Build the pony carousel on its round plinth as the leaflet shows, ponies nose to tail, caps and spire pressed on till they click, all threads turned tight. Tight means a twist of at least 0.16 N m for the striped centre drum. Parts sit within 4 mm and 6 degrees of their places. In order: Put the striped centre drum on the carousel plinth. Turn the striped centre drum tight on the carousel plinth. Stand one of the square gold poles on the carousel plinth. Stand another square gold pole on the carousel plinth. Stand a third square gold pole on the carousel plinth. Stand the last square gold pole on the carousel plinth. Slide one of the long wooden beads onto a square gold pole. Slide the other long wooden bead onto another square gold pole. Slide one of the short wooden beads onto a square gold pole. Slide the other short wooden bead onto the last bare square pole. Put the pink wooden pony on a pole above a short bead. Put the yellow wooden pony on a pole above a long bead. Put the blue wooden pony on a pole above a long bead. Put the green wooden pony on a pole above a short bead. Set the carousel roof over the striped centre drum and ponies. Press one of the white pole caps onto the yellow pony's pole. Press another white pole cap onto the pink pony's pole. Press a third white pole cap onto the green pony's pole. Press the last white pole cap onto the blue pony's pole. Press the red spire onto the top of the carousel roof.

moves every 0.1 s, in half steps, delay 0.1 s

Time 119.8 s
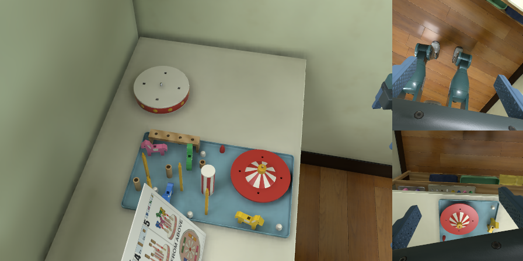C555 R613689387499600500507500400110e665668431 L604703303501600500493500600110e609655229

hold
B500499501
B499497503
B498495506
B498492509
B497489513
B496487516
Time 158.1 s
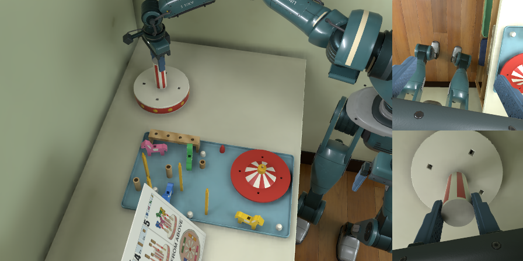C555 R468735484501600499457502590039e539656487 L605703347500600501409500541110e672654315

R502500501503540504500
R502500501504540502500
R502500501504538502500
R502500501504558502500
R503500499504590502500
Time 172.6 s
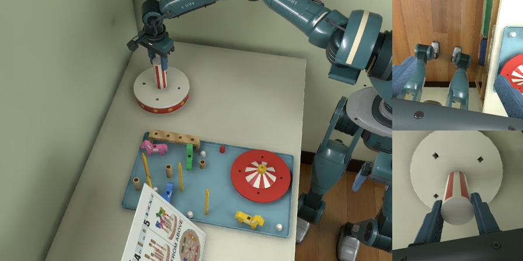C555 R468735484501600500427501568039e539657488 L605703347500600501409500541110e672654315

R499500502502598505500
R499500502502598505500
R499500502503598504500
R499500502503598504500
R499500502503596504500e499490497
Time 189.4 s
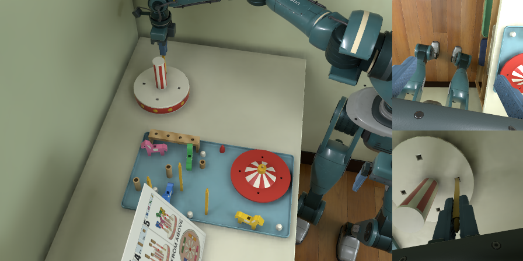C555 R471736499500600498520502598007e545666494 L605703347500600501409500541110e672654315

R500510500
R500512500
R500512500
R500512500
R500512500
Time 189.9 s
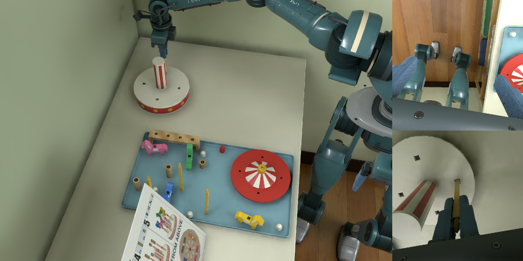C555 R471739499499600498520502598007e545667494 L605703347500600501409500541110e672654315

R500508500
R500504500
hold
hold
R500502500
hold
hold
hold
R500500500
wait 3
R500500500500500500513
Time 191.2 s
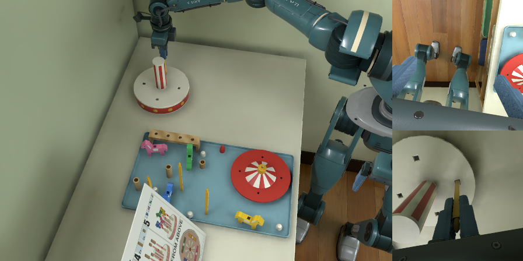C555 R471740499499600498520502598007e545668494 L605703347500600501409500541110e672654315

hold
hold
hold
R500496500
R500478500
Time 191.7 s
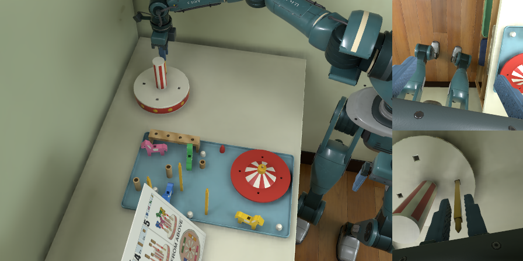C555 R471739499499600498520502598020e545668494 L605703347500600501409500541110e672654315

R500456500
R500430500
R499416497
R499430493
R502454483499500502506
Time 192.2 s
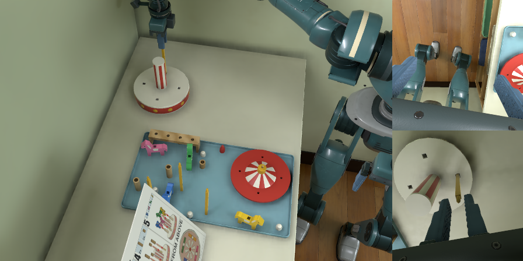C555 R471724499499600498520502598020e546662495 L605703347500600501409500541110e672654315

R503480462e516494508
R508494435500498504500e513498511
R511500405502498505500e513494509
R515500385501498507500e509488504
R516498374501496507500e497490496
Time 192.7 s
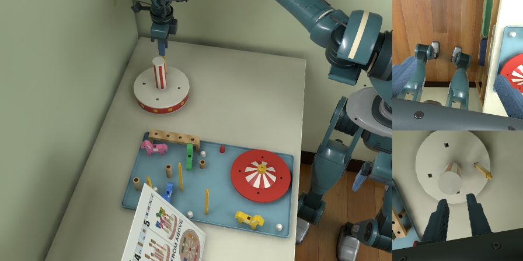C555 R473719482495600499518501598026e549659497 L605703347500600501409500541110e672654315

R515498371501496507500e486494488
R515498371501496507500e478502485
R517500372499498506500
R518498370499498506500
R517498372501496507500
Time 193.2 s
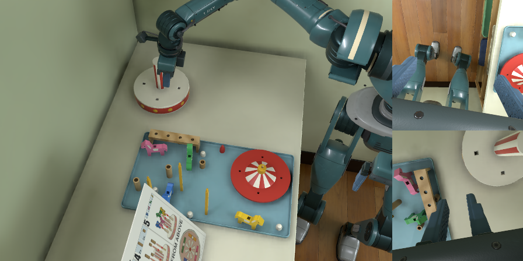C555 R478719449489599501516501599026e545657494 L605703347500600501409500541110e672654315

R516498369501496507500
R516498374501498507500e447520445
R517498372501498507500e444530437
R518498370501496507500
R517496372501496507500
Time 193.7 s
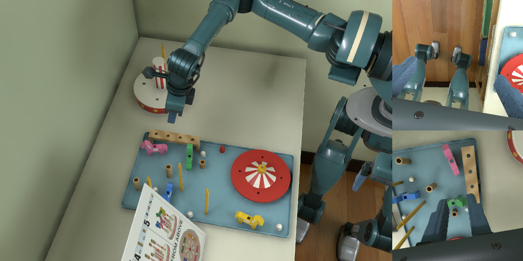C555 R483717414482598502513500599026e532661480 L605703347500600501409500541110e672654315

R516498378501498507500
R515498394499498506500
R511502414500498504500
R507512445
R504520473499498502500
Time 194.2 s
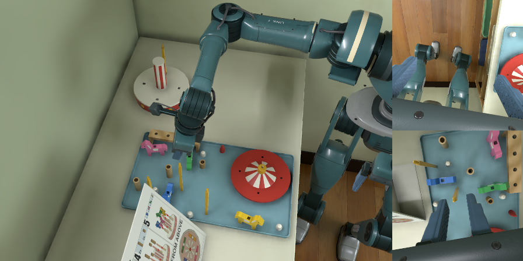C555 R486717386477597503511500599026e520669459 L605703347500600501409500541110e672654315

R502516492
hold
R500500500
hold
R500504500
R499524502500502500500
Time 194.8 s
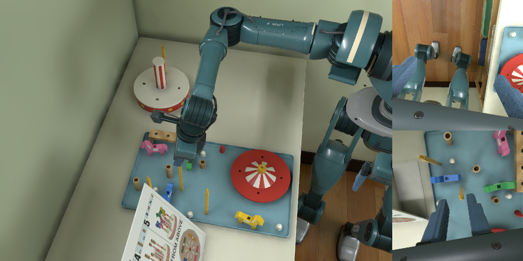C555 R487720384476597502510500599026e519670456 L605703347500600501409500541110e672654315

R501544503
R500560504
R500564504500502500500
R501562503
R501554503
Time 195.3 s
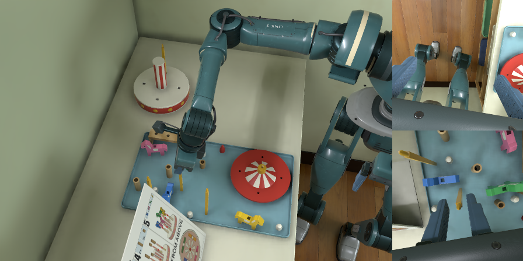C555 R487733385476597503512500599026e519671456 L605703347500600501409500541110e672654315

R502542501
R502528501
R500514500
hold
hold
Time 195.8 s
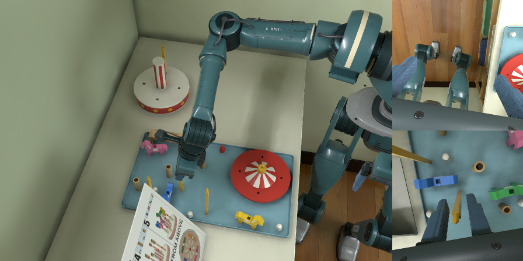C555 R487741385476597503513500599026e519673455 L605703347500600501409500541110e672654315

R500498500500500500474
hold
hold
hold
hold
hold
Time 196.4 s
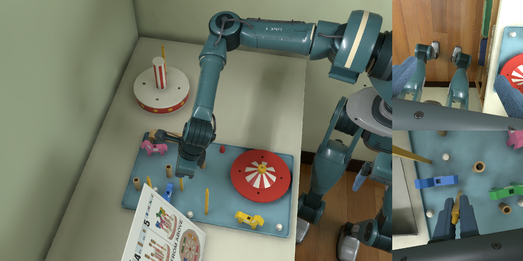C555 R487741385476597503513500599007e519673455 L605703347500600501409500541110e672654315

hold
R500494500
R500480500
R500464500
R500452500
R501454498
R500462500
